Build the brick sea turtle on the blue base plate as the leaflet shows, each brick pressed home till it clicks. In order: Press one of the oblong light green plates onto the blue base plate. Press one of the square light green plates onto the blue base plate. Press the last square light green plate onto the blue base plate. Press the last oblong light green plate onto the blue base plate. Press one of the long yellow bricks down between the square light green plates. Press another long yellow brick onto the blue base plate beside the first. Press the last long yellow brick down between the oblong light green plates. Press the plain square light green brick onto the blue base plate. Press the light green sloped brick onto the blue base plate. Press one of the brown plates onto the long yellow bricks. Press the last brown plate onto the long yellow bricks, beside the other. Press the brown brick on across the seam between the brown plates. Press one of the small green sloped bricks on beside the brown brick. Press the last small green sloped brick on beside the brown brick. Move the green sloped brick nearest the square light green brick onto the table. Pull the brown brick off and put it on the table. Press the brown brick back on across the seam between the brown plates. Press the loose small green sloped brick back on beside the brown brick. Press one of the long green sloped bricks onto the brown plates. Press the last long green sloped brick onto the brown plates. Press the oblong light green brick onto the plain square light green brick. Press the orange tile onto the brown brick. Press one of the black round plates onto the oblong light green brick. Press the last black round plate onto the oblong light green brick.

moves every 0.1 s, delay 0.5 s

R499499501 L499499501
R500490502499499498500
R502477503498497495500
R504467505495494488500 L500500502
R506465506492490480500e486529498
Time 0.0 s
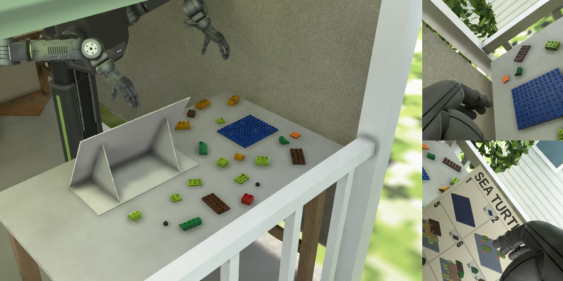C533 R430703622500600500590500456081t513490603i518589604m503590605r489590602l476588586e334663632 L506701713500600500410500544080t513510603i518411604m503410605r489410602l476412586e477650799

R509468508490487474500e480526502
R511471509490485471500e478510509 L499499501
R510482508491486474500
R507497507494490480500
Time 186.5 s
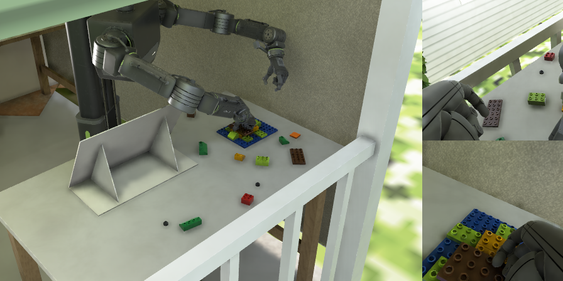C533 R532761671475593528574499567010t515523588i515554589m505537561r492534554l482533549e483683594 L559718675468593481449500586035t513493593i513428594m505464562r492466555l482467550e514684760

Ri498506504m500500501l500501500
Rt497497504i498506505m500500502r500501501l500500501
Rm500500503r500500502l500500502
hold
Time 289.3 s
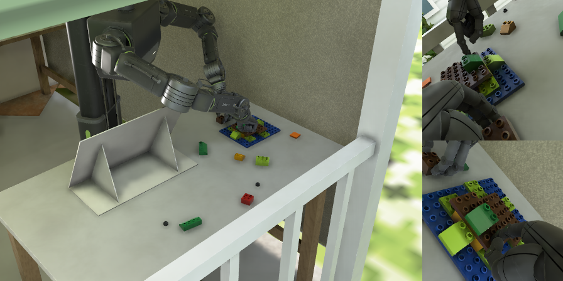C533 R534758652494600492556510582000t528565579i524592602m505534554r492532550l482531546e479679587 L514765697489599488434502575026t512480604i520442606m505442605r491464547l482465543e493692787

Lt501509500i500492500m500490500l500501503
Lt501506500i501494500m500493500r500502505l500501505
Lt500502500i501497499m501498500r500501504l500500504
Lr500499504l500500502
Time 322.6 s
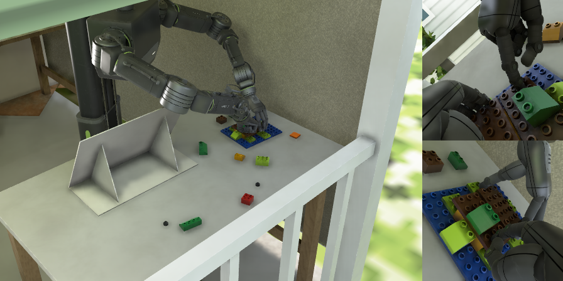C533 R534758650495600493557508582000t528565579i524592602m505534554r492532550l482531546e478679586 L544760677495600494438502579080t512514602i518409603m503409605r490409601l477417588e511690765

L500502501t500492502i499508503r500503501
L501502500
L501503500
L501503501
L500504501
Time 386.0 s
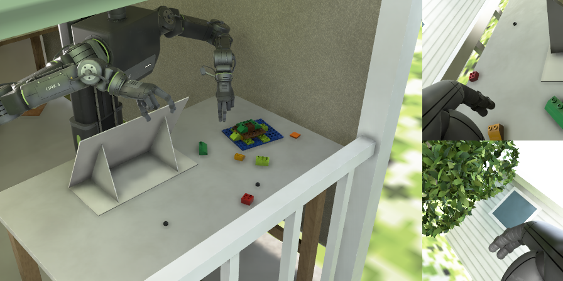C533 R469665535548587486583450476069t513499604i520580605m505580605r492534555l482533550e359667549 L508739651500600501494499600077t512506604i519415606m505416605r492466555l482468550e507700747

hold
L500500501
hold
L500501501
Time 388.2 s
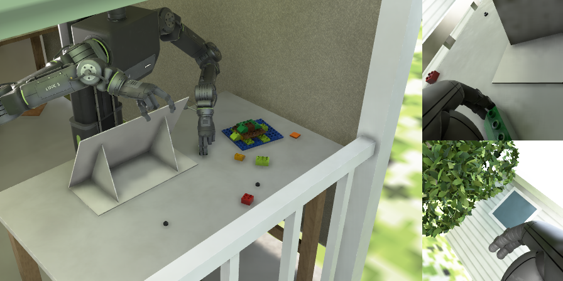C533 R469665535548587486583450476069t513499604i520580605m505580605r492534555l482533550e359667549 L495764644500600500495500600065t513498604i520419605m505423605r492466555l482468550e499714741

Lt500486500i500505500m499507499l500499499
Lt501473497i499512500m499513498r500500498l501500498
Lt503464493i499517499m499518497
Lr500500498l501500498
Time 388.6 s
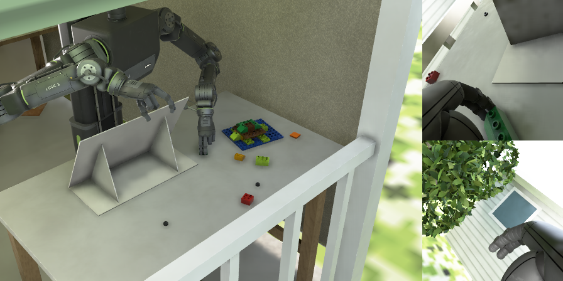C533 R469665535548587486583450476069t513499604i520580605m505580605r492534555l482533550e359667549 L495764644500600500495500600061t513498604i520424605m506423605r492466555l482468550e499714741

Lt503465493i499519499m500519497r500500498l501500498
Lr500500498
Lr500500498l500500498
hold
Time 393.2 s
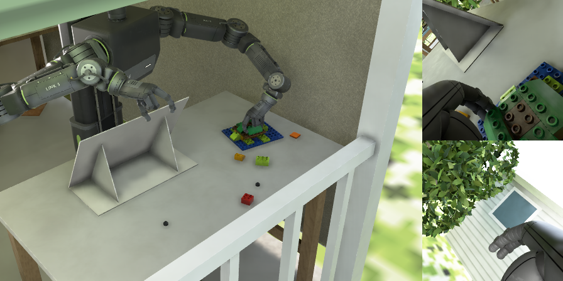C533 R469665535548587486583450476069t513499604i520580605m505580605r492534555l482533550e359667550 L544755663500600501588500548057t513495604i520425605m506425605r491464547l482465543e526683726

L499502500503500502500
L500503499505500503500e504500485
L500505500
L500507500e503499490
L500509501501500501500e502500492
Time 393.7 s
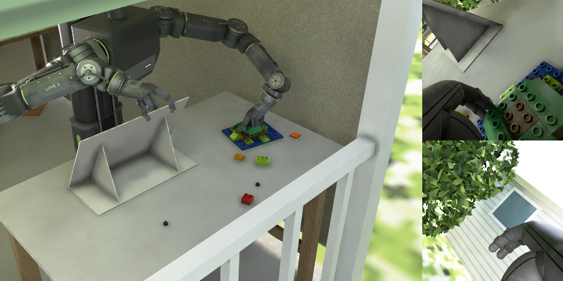C533 R469665535548587486583450476069t513499604i520580605m505580605r492534555l482533550e359667550 L544756663500600501588500548057t513495604i520425605m506425605r491464547l482465543e526683726

L500511501
L500513501
L500513501
L500512501
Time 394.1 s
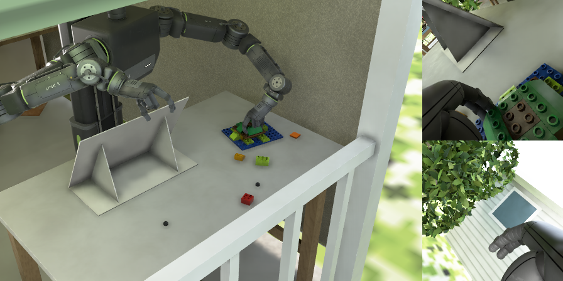C533 R469665535548587486583450476069t513499604i520580605m505580605r492534555l482533550e359667550 L544756663497600505588500548057t513495604i520425605m506425605r491464547l482465543e527683722

hold
hold
hold
L500505501t500481499i499509500m499509500
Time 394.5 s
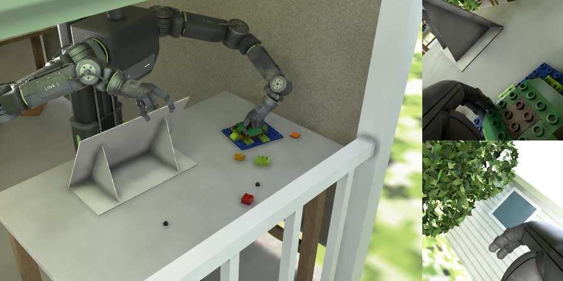C533 R469665535548587486583450476069t513499604i520580605m505580605r492534555l482533550e359667549 L544757663496600505588501548057t513496604i520425605m506425604r491464547l482465543e527682721

L499499501500500500500t499500500i499500500m500501500e501496501
L500498500t500501500i500499500m500499500e501493501
Lt500501500i500498500m500498500e502493498
L499498501t500501500i500498500m500498500
Lt500502500i500498500m500498500
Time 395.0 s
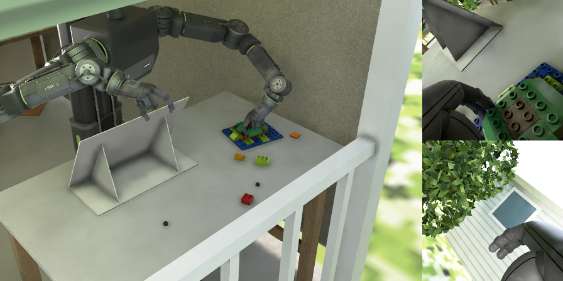C533 R468665536548587486583450476069t513499604i520580605m505580605r492534555l482533550e359667549 L544757663497600505588500548057t514496604i520425605m506426604r491464547l482465543e527682721

L499498501t500508499i500494500m500493500r500500501l500502502
L499495500t499505500i500496500m500495501r500502505l500501502
L500483496500498500500t499502500i500499500m499499500l501502505
L501472490500494500500t499493501i500504500m499505501r500501507l501501506
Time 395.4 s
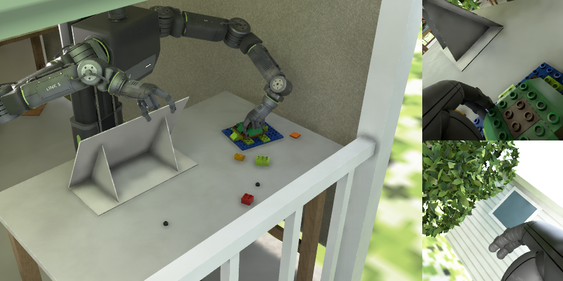C533 R469665535548587486583450476069t513499604i520580605m505580605r492534555l482533550e359667549 L545757663497600506588500548062t514498604i520423605m506423604r491464547l482465543e527681721

L503471475499486499500t500487501i500509500m499510500
L504480460499478499500t500492500i500504500m500505500
L505490451498472499500t500491500i500504500m500504499r501500500l501500500e503497485
L505496450498469499500t500500499i500502500m500502500l500500501e503498484
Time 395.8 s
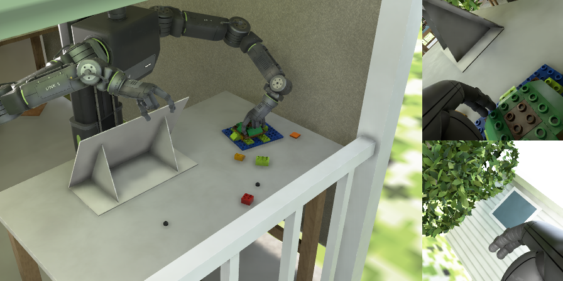C533 R469665535548587486583450476069t513499604i520580605m505580605r492534555l482533550e359667550 L544755662497600506587500548073t513504604i520419605m506418605r491466551l482466545e528679722

L505500451498468498500t500497500i500505500m500505500l500500501e503500483
L504504452498468498500t500498500i500505500l500500501e502500483
L505509452498468497500t500488500i499505500m500505500r499500500l500500499e502502478
L505516454498470497500t500499500i500502500m500502500l500500499e502503473
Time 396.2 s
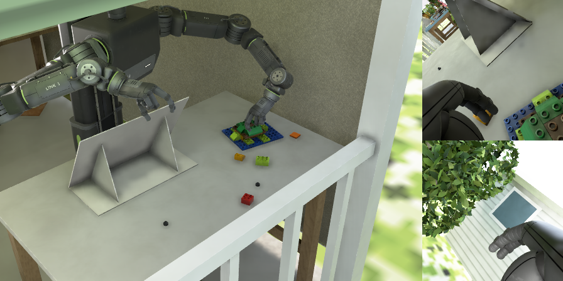C533 R469665536548587486583450476069t513499604i520580605m505580605r492534555l482533550e359667550 L546747650497600504574500567055t513493604i520425605m505426605r491466556l482467550e529677719

L503523466498476498500t500491500i500505500m500505500l500500499
L501527480498483498500t500504500i501500500m500499500
L500521493i500499500m500499500
hold
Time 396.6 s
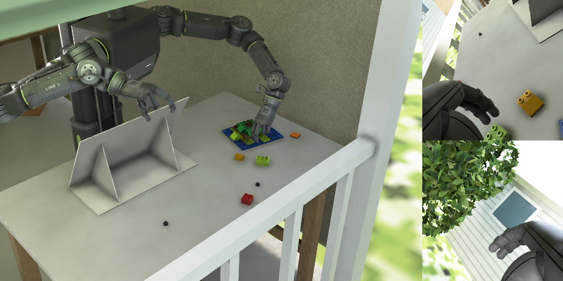C533 R469665536548587486583450476069t513499604i520580605m505580605r492534555l482533550e359667550 L548748633498600502543499590045t513489604i520431605m505431605r492466555l482467550e530676713

L499503501t500503500
hold
hold
L498502500500498500500
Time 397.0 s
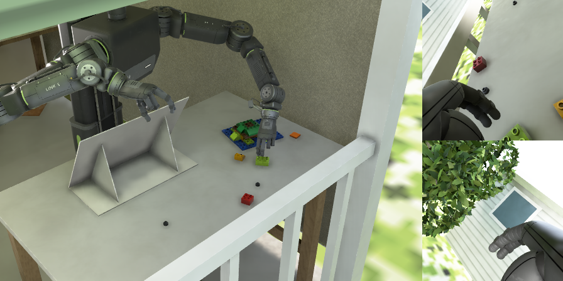C533 R469665535548587486583450476069t513499604i520580605m505580605r492534555l482533550e359667550 L549756623499600500521500598042t513487605i520433605m505432605r491466555l482467550e529679706

L496505500500496500500
L496510500
L498515501
L499516501
L500513501
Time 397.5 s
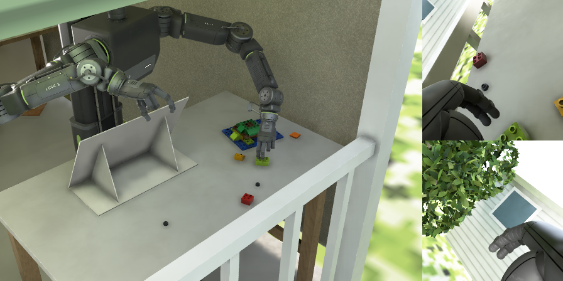C533 R469665535548587486583450476069t513499604i520580605m505580605r492534555l482533550e359667550 L549757623500600500520500598045t513490604i520431605m505432605r491466555l482467550e529680706

L499508502
hold
hold
hold
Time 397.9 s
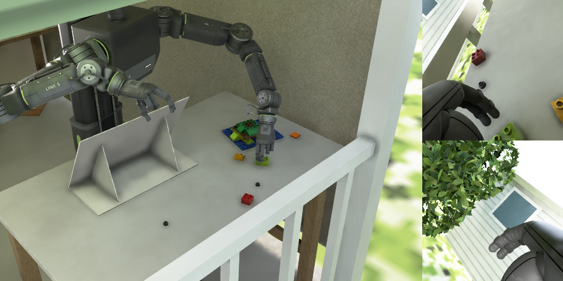C533 R469665535548587486583450476069t513499604i520580605m505580605r492534555l482533550e359667550 L548760623500600500517500599045t513490604i520431605m505432605r491466555l482467550e529681705

Lt500497500i500503500m500502500
Lt500495500i500505500m500505500
Lt500495500i500505500
Lt500495500i500505500m500505500
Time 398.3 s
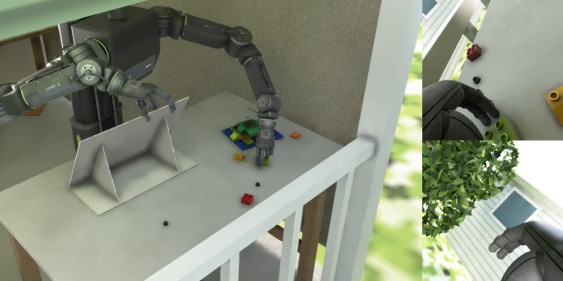C533 R469665535548587486583450476069t513499604i520580605m505580605r492534555l482533550e359667550 L548764623500600500517500599045t513490604i520431605m505432605r491466555l482467550e528684705

Lt500496500i500505500m500504500
Lt500496500i500505500m500505500
Lt500496500i500505500m500504500
Lt500499500i500505500m500504500
Lt500495499i500503499m500502499
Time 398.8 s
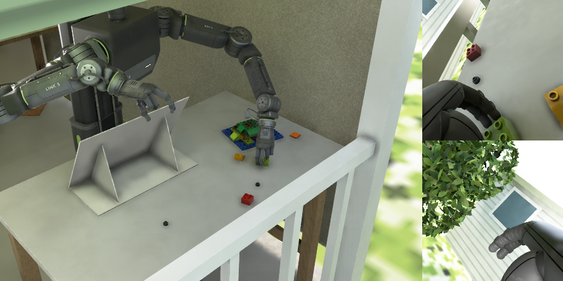C533 R469665535548587486583450476069t513499604i520580605m505580605r492534555l482533550e359667550 L548764623500600500517500599036t513486605i520436605m505436605r491466555l482467550e528684705

Lt501483496i499507498m500506498r500500499l500500499
Lt503472491i498511497m500511496r500500497l500500498
Lt503470489i498514496m500513495l501500498
Lt503471489i498516495m499514494l501499498
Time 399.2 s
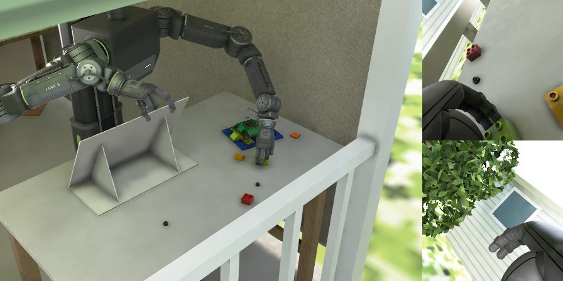C533 R469665535548587486583450476069t513499604i520580605m505580605r492534555l482533550e359667550 L548764623500600500517500599029t513483605i520441606m505441605r491466555l482467550e528684705

Lr500500498l501499498
Lt503472490r500500498
Lm500514495r500500498l500500498
hold
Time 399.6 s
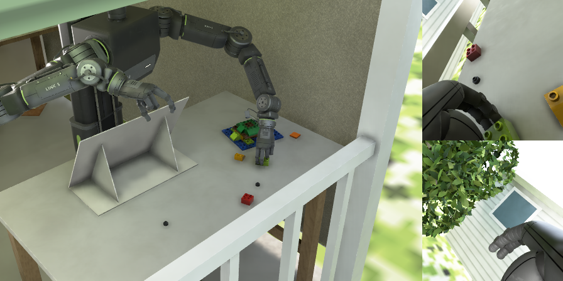C533 R469665535548587486583450476069t513499604i520580605m505580605r492534555l482533550e359667550 L548764623500600500517500599026t513480604i520442605m505441605r491466553l482467548e528684705

Lr500499498l500500498
L500497501
L500482501
L500465503r500499498l500499499e505476509
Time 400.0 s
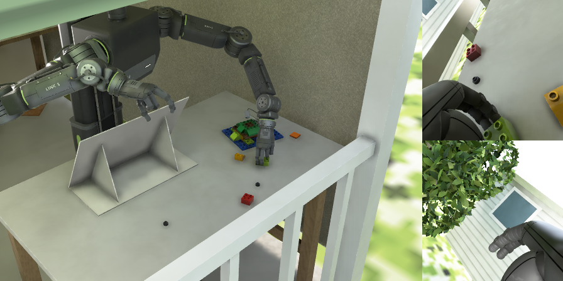C533 R469665535548587486583450476069t513499604i520580605m505580605r492534555l482533550e359667550 L548764623500600500517500599025t513480604i520442605m505442605r491466551l482466546e528684705

L501452517e506466523
L503450533
L506462553500498500500
L507478565500494501500
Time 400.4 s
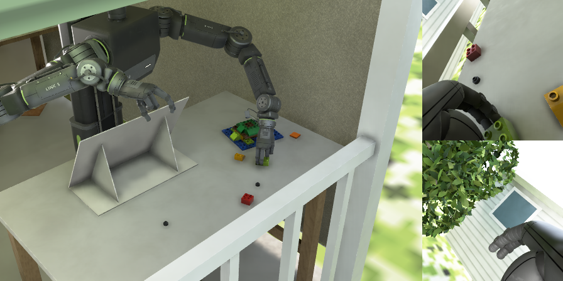C533 R469665535548587486583450476069t513499604i520580605m505580605r492534555l482533550e359667550 L548763623500600500517500599025t513480604i520442605m506441605r492466549l482466544e529683705

L508492569500486501500e485487560
L508499567500477501500
L507501562501471501500
L506502558500469501500
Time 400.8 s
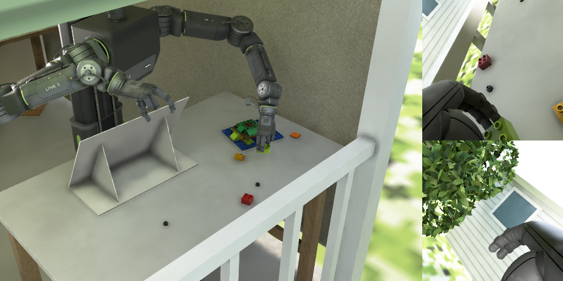C533 R469665535548587486583450476069t513499604i520580605m505580605r492534555l482533550e359667550 L549748630501600500517500599025t513480604i520442605m506441605r492465547l482465543e530671717

L505505556500469500500
L505510554500470500500
L504517542500477500500
L502521527500484501500
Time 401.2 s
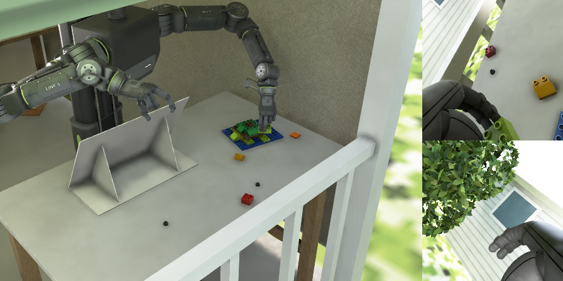C533 R469665536548587486583450476069t513499604i520580605m505580605r492534555l482533550e359667550 L552745650500600500502500600025t513480604i520442605m506441605r492465547l482465543e525668734

L501517513
L500510505501496500500
L500504502
L499501501
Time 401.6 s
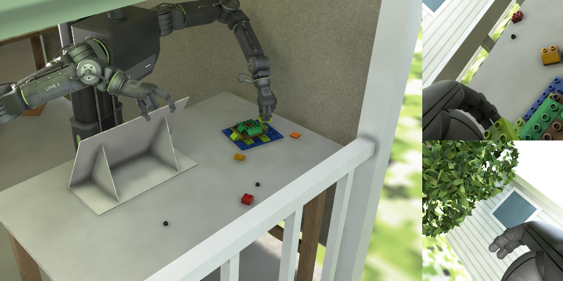C533 R469665536548587486583450476069t513499604i520580605m505580605r492534555l482533550e359667550 L554746670500600500465501594025t513480604i520442605m506441605r492465547l482465543e517665750

hold
hold
hold
hold
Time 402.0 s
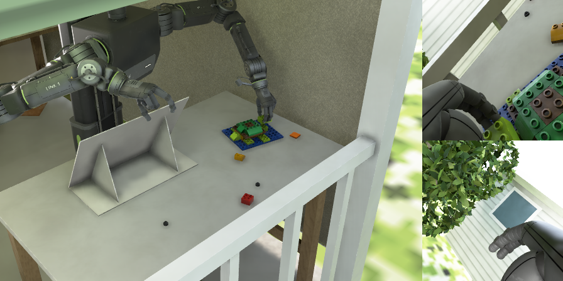C533 R469665535548587486583450476069t513499604i520580605m505580605r492534555l482533550e359667549 L555753678500600500451500587025t513480604i520442605m506441605r492465547l482465543e514667753

hold
L499500500499500500500
L500501501498499500500
L500504501
L500507501
L499507500
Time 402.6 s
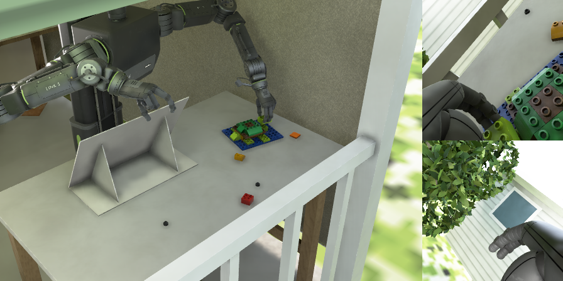C533 R469665536548587486583450476069t513499604i520580605m505580605r492534555l482533550e359667549 L555753678500600500451500587025t513480604i520442605m506441605r492465547l482465543e514667753

L499506500
L498503500
L497502500
hold
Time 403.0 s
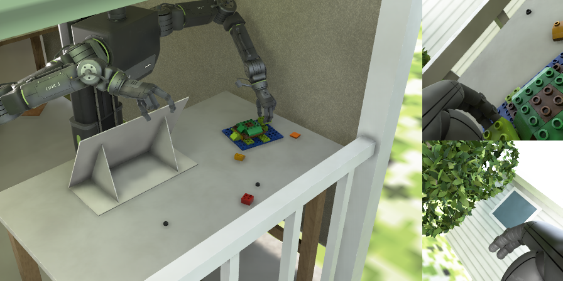C533 R469665536548587486583450476069t513499604i520580605m505580605r492534555l482533550e359667549 L555754678500600498450501587025t513480604i520442605m506441605r492465547l482465543e515668752

hold
L498501500
L498501501
L499501500
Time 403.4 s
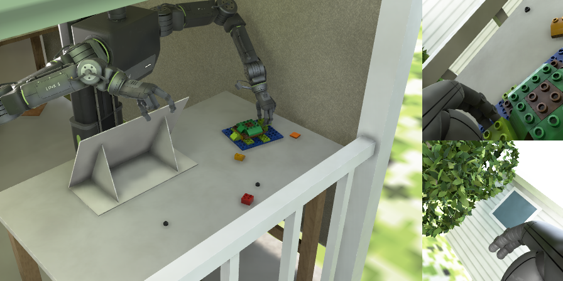C533 R469665536548587486583450476069t513499604i520580605m505580605r492534555l482533550e359667549 L555756677500600498450501587025t513480604i520442605m506442605r492465547l482465543e515669752

L500501499
L500501499
L499502500
L499504501
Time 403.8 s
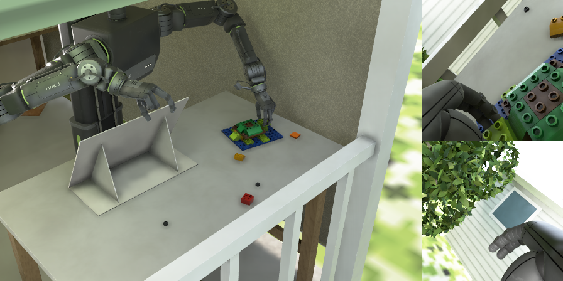C533 R469665536548587486583450476069t513499604i520580605m505580605r492534555l482533550e359667549 L554756677500600498450501587025t513480604i520442605m506442605r492465547l482465543e515669752

L499506501
L499508501
L499509501
hold
